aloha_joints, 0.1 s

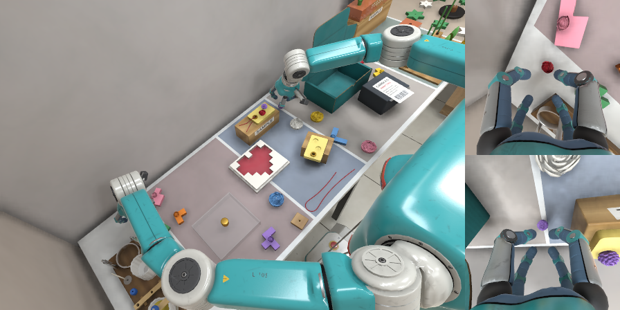R joints 78 28 -71 68 63 -79 19, 612 -130 61, 33 -9 -94, 76 62 20, 31, tips 0 -22 123, 22 0 123, 0 22 123, -22 0 123. L joints 63 61 -61 56 -109 69 -88, 615 533 60, 28 20 -94, -10 -97 -24, 52, tips 0 33 123, 33 0 123, 0 -33 123, -32 0 123. Torso joints 454. Base. Camera 110 453 822, 48 -30 -82, -67 -74 -12
[1.105, 1.061, -1.062, 0.980, -1.901, 1.211, -1.527, 0.41, 0.000, 0.033, 0.123, 0.033, 0.000, 0.123, 0.000, -0.033, 0.123, -0.032, 0.000, 0.123, 1.364, 0.496, -1.246, 1.195, 1.098, -1.386, 0.337, 0.25, 0.000, -0.022, 0.123, 0.022, 0.000, 0.123, 0.000, 0.022, 0.123, -0.022, 0.000, 0.123, 0.454, 0.000, 0.000, 0.000]

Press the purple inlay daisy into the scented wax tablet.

[1.105, 1.061, -1.062, 0.980, -1.901, 1.211, -1.526, 0.41, 0.000, 0.033, 0.123, 0.033, 0.000, 0.123, 0.000, -0.032, 0.123, -0.032, 0.000, 0.123, 1.336, 0.471, -1.261, 1.153, 1.070, -1.354, 0.335, 0.25, 0.000, -0.022, 0.123, 0.022, 0.000, 0.123, 0.000, 0.022, 0.123, -0.022, 0.000, 0.123, 0.454, 0.000, 0.000, 0.000]
